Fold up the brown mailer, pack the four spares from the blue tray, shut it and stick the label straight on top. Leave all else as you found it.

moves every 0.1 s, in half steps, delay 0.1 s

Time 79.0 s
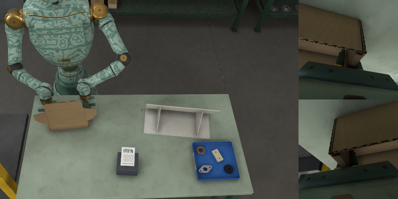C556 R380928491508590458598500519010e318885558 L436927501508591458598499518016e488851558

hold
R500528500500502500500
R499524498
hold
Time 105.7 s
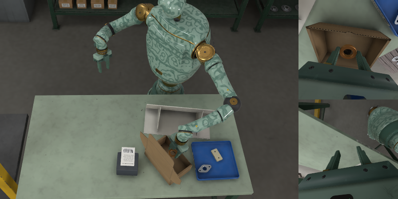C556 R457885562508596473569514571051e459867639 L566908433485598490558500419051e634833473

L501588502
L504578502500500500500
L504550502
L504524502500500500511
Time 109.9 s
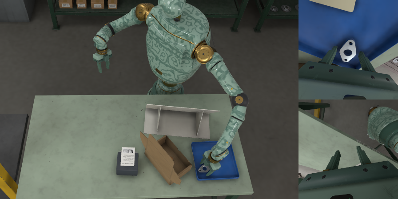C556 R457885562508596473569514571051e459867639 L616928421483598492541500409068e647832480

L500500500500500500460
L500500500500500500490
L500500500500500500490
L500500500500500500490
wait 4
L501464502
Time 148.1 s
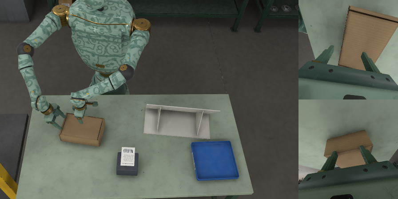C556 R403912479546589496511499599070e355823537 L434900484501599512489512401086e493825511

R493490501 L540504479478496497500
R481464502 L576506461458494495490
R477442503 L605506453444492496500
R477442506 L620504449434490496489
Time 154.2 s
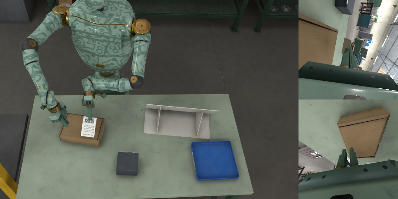C556 R414894465536592482511515598010e365809533 L444889473512535407496407464000e506850516

L456502532
L486500511
hold
hold
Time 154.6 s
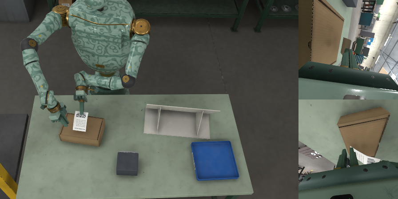C556 R414893465536592482511515598010e365809533 L433889480511537408495407463000e496853520

L497522500
R504500499 L494544502
R532514495 L498550507
R562530492 L500550513
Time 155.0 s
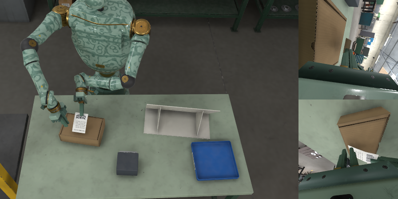C556 R414894465536592482511515598010e365809532 L433894480511537408495407463000e495854521

R580542488 L504544515e493514511
R580546488 L504536515e493510508
R555554492498502501500 L501528512
R523554497 L499524508
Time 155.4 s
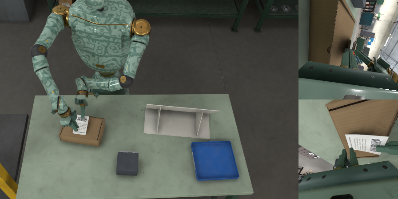C556 R429902463536592482510515598010e378817528 L433904482511536407495407463000e493858523

R507542499 L499514506
R500522500 L500502503500500500514
R500510500
L500496503
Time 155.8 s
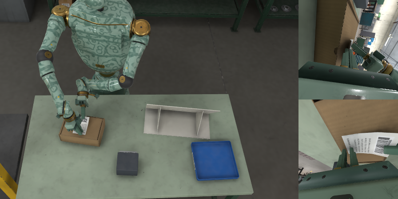C556 R433910462535592481511516598011e383824528 L433907483511536407495407463012e493859524

R500506500
L504498502
L516498520
L529496541501500502505
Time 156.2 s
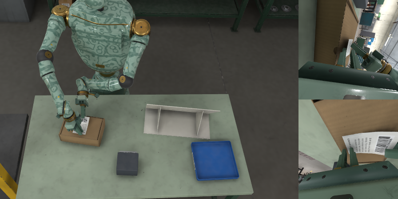C556 R433910462535592481511516598010e383824528 L433907484511536407495407463014e493859525

L542488551
R500504500 L551476549500500500511e555530515
R500492500 L561462546e565528515
R502482506 L570450541497498500510
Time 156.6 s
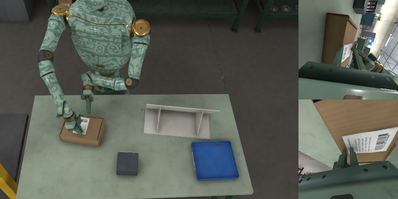C556 R433910462535592481511516598010e383824528 L441904494510538408496408462030e503865527

R504482535e468466502 L568448535e573538534
R507492561e458462505 L557452531e563536542
R504510548 L535470518e536524530
R502522519 Le513510513
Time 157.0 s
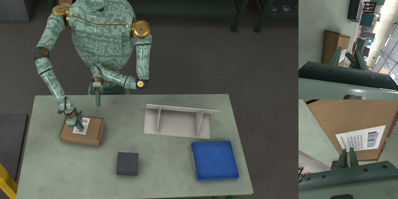C556 R434908469535592481511516598010e377818529 L455894502510537408496408462040e518872533

R500520503
R500504500
R500490500
R501478507
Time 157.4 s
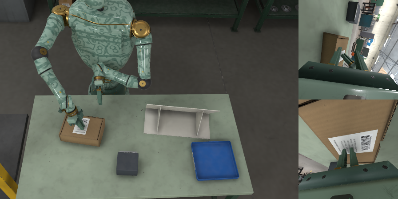C556 R434911471535592481511516598010e377819529 L456892503510537408496407463040e520874535

R504480538e475476504
R508494565502500499500e468480507
R507512548e481498505
R502524516e494518502
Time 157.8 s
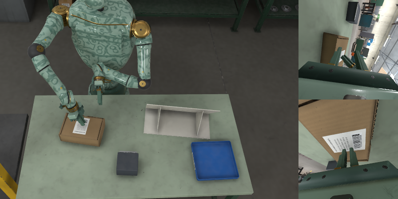C556 R434908478535592481511516598010e372814530 L456892503511537408496407463040e520874535

R501520502
R500500500
R498470501
R492440503500500500510
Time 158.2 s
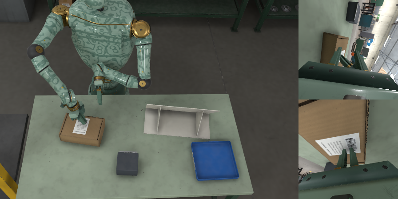C556 R435911481536592482511515598010e372816530 L456892503511537408496407463040e520874535

R471430512
R448430521500500500511
R433438525
R429444526500498500509
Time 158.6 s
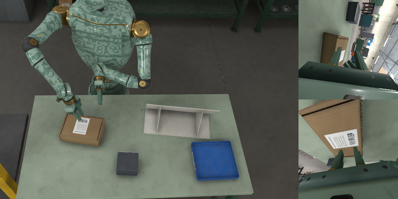C556 R429897483535592481512516598031e364805533 L457892502511536407496407463040e520874535

R433448525
R444456523e440484540
R467476513e461500525
R487492505
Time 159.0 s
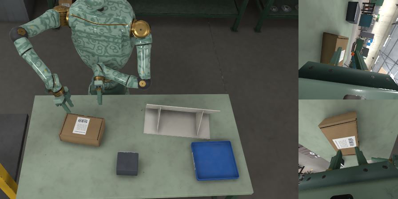C556 R415886488536591481511516598040e350798542 L456892503511536407496407463040e520874535

hold
hold
hold
hold
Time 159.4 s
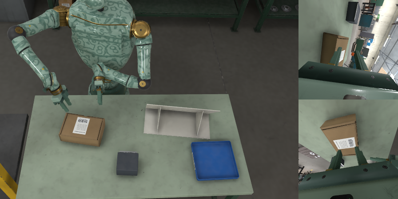C556 R413885488536592481511516598040e348798543 L457892502511537408496407463040e520874535

hold
hold
hold
hold
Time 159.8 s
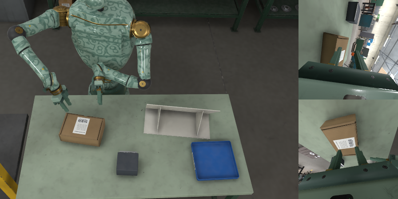C556 R413885488536592481511516598040e348799543 L456892503511537408496407463040e520874535

hold
hold
hold
hold
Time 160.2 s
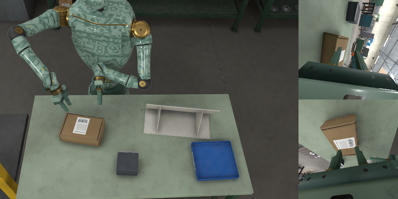C556 R413885488536592481511516598040e348799543 L456892503511537408496407463040e520874535

done
